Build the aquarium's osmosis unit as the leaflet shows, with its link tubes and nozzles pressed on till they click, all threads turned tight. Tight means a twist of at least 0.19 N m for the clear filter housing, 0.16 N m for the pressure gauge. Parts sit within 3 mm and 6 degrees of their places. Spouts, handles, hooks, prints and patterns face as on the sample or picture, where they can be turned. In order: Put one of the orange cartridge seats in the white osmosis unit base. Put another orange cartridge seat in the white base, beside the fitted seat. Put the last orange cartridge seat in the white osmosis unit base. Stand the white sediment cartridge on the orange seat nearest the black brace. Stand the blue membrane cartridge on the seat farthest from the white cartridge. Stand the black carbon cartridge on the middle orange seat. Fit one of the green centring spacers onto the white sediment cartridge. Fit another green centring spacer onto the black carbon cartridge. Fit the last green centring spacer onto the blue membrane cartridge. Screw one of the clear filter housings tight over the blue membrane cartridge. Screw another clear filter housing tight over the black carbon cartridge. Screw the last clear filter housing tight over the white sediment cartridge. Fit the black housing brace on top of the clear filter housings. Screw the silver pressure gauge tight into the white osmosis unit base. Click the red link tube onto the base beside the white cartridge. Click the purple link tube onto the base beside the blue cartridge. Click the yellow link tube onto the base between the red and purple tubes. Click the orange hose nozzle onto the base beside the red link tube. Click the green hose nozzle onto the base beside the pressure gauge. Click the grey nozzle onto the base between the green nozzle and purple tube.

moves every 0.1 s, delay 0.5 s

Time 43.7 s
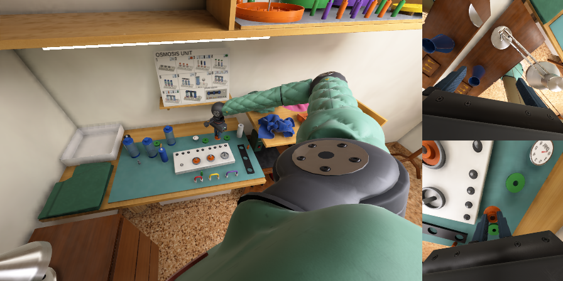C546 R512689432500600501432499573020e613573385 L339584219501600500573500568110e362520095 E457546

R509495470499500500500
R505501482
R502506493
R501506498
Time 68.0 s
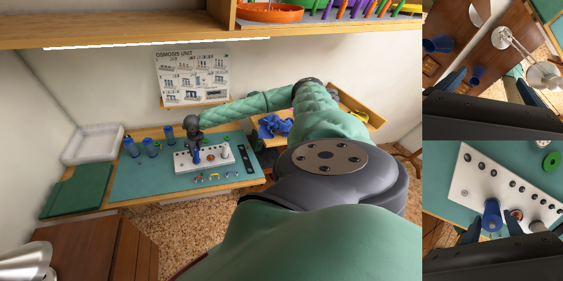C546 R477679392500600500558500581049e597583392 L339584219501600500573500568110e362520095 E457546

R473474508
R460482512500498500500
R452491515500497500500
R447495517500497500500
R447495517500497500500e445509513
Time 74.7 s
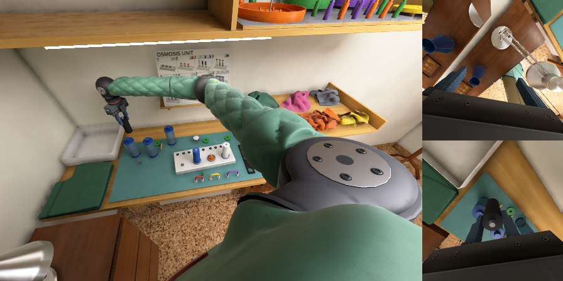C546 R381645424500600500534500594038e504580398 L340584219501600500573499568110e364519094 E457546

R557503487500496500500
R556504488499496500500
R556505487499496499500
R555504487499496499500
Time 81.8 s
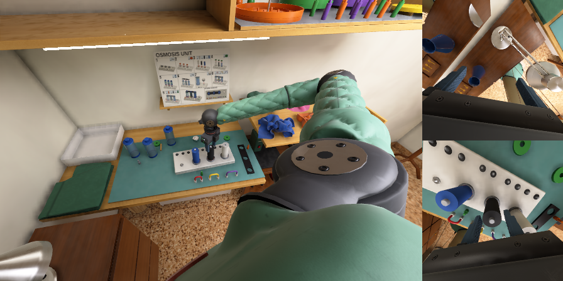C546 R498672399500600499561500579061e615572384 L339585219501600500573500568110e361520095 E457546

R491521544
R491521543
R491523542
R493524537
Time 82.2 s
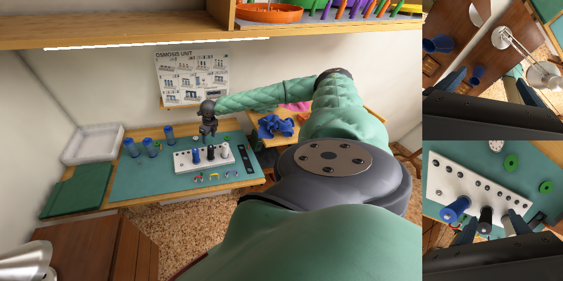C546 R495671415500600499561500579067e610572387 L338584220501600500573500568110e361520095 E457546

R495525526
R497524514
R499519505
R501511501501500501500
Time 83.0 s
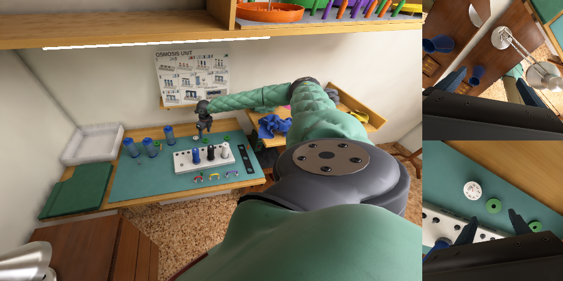C547 R489692441501600499561500579067e594584393 L339584219501600500573500568110e362520094 E457546

hold
R501508500e491503503
R502517500
R502521499
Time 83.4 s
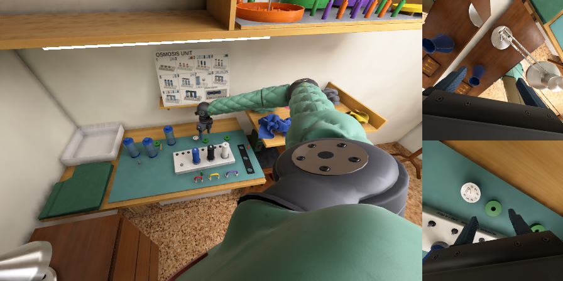C546 R489693441500600500561500579067e593584393 L339584219501600500573500568110e362520095 E457546

R502523499
R501518500
R500510499
R500505499
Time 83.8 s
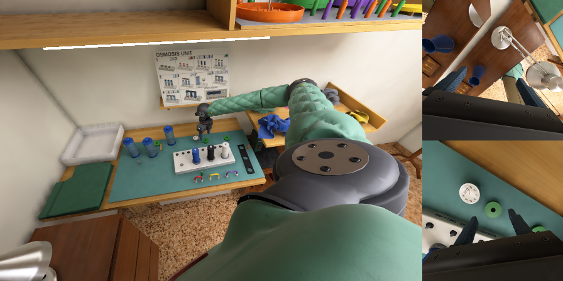C546 R489698442500600500561500579067e592585393 L339584219501600500573500568110e362520095 E457546

R501502499
hold
R501499499500500500470
hold
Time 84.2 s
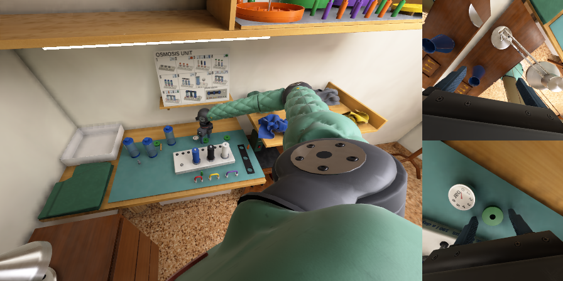C547 R489705441500600500561500579067e589589393 L339584219501600500573500568110e362520094 E457546

hold
hold
hold
hold
hold
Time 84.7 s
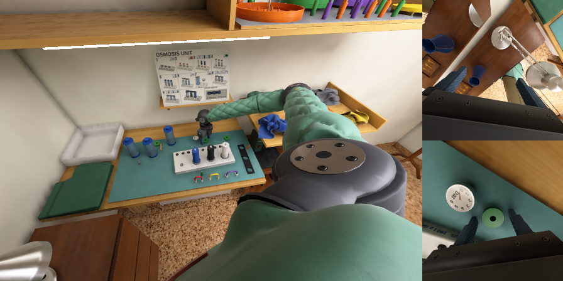C546 R489706441500600500561500579067e589589393 L339584219501600500573500568110e362520095 E457546

R501499500501500500504
hold
hold
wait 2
R501490499500500500490
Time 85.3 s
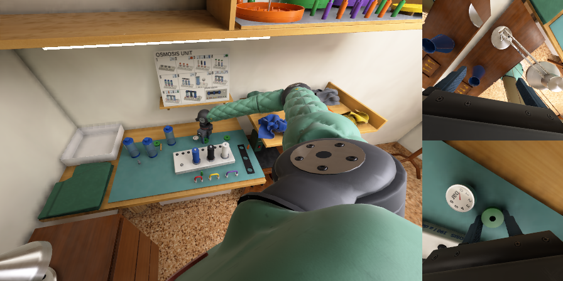C546 R489706441500600500561500579045e589589393 L339584219501600500573500568110e362520095 E457546

R502479498
R506465494
R510456487500499500500
R516454480500497500500
R521461474499495500500
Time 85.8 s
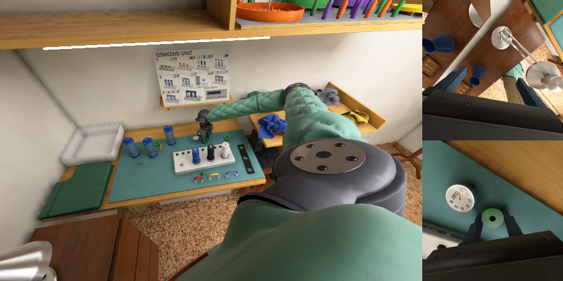C546 R489705441500600501561500579045e590589393 L339584219501600500573500568110e362520095 E457546

R525466470499493500500
R527469467500492500500
R527471466500492500500
R528471466500492500500
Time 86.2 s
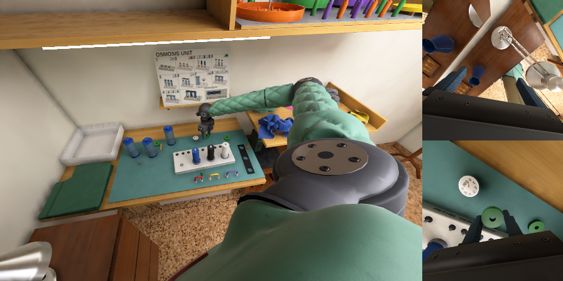C547 R493689436500600501559499580045e600580391 L339584219501600500573500568110e362519094 E457546

R529470466499492500500
R528471466499492500500
R526476468500493500500
R523482472500495500504
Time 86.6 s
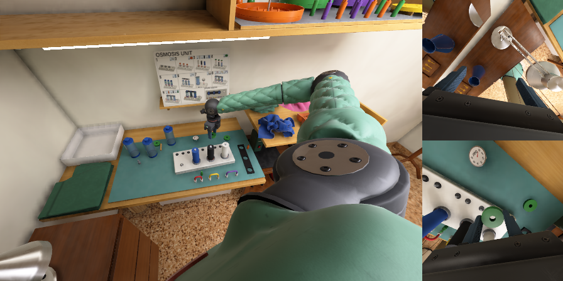C546 R504675423500600501550499586045e615571384 L339584219501600500573500568110e361520095 E457546

R517495480
R510507487
R505512493
R502510497
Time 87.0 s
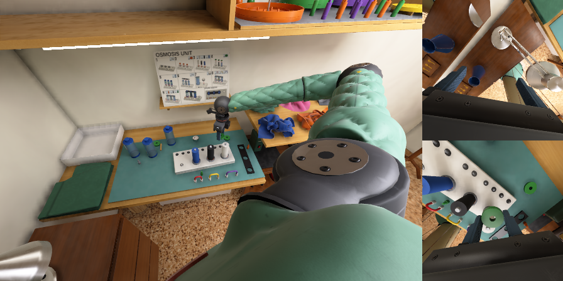C546 R517663408499600502539499592045e628562375 L338584220501600500573500568110e361520095 E457546

R501506499
R501502499
R501500499
hold
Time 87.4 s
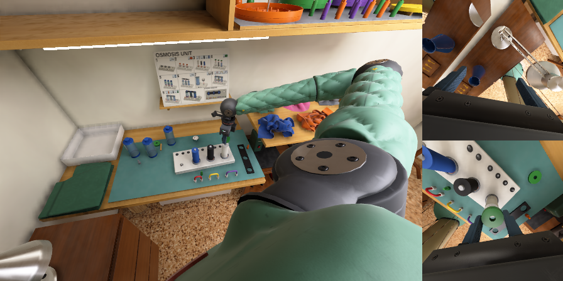C546 R520665404499600501538499592045e632560372 L338584220501600500573500568110e360521096 E457546

hold
hold
R499504499500500499500
R499508498499499498500
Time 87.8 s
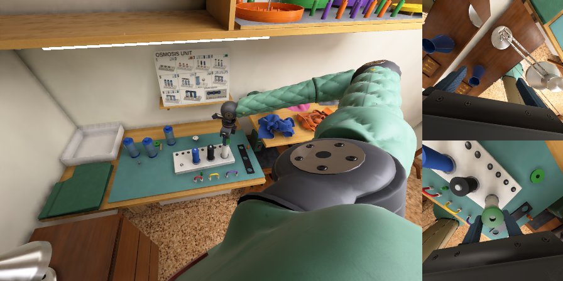C546 R521667403499600501539499592045e632560372 L338584220501600500573500568110e361520095 E457546

R499509498
R500507499
R501505499
R501503499
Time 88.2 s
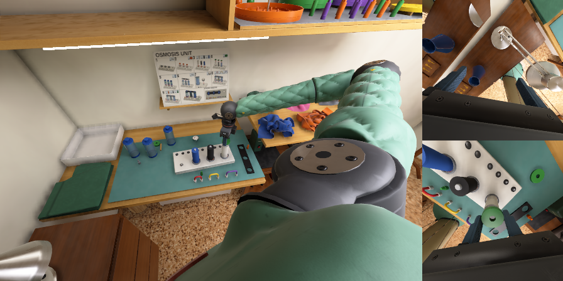C546 R520668404500600501539499592045e631561373 L338584220501600500573500568110e360521095 E457546

hold
hold
hold
R501500499500501499511
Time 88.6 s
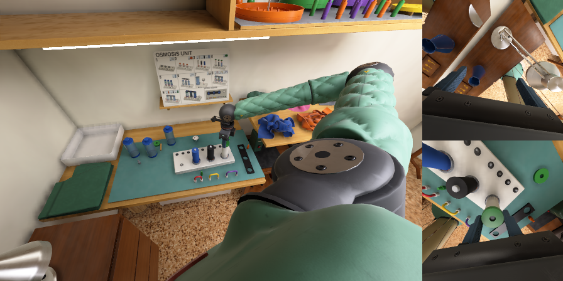C546 R520672403501600500538500593045e630562374 L338584220501600500573500568110e361520095 E457546

hold
R501500499500500500500
hold
hold
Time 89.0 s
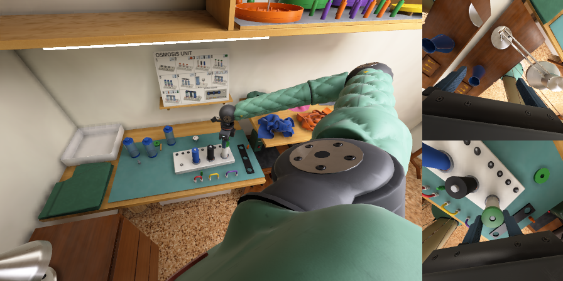C546 R520672403501600500538500593045e630562374 L338584220501600500573500568110e361520095 E457546

hold
R501488500
R501479504500500500511
R503477514
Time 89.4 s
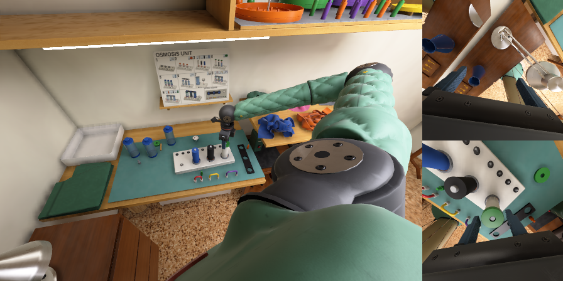C546 R520672403501600500538500592056e630563374 L338584220501600500573500568110e361520095 E457546

R504480525
R506489538
R508499547
R509507551e486507512
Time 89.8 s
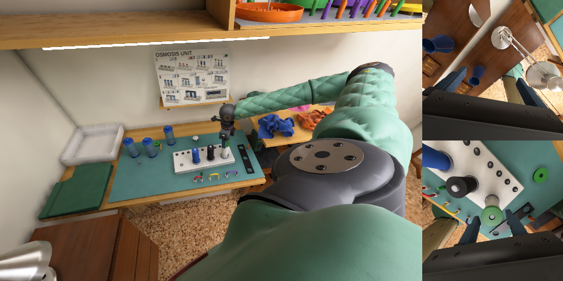C546 R520668404501600500538500592060e631561373 L338584220501600500573500568110e361520095 E457546

R508510551501500501500e484506513
R507517547
R508525542
R506535533
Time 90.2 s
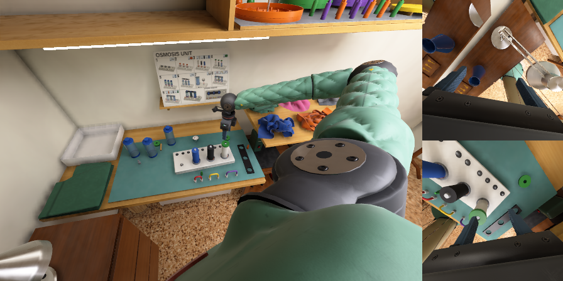C546 R523664423501600499538500592067e630561374 L338584220501600500573500568110e360521096 E457546

R505542526
R503541515
R501535507
R501524501
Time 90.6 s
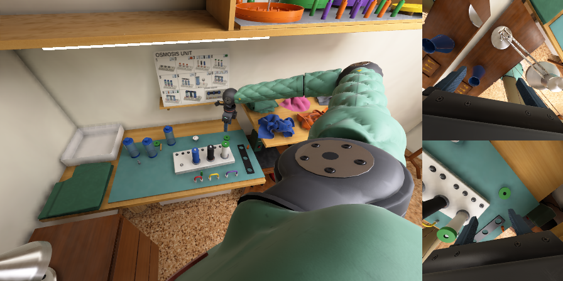C546 R526672440500600500538500592067e623565379 L338584219501600500573500568110e361520095 E457546

R501513499
R500505499
R500502498
R500500498
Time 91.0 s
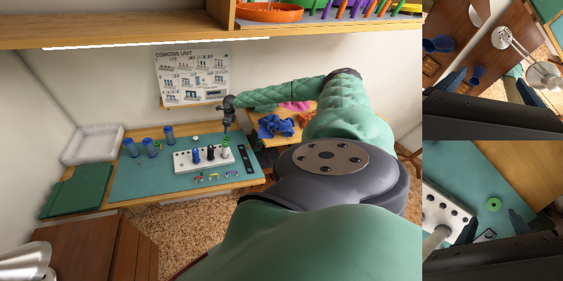C547 R527691448501600500538500592067e616572383 L339584219501600500573500568110e361520095 E457546

R500499499
hold
hold
R501507499
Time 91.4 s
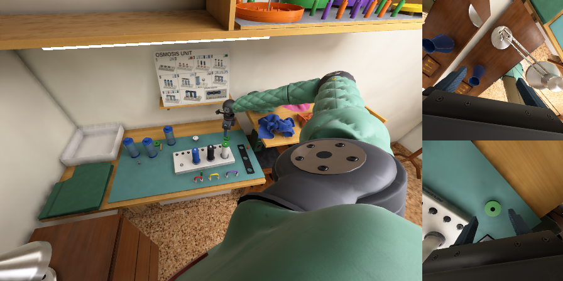C546 R527694449500600500538500592067e614573384 L339584219501600500573500568110e361520095 E457546

R501516499499500501500
R501522499
R501521500
R501516499
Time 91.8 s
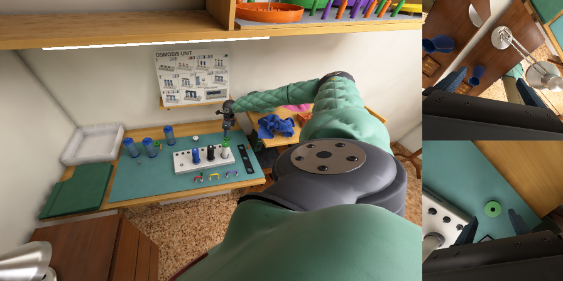C546 R527694449501600500538499592067e614574384 L339584219501600500573500568110e361520095 E457546

R500510498
R500504499
R501501499
hold
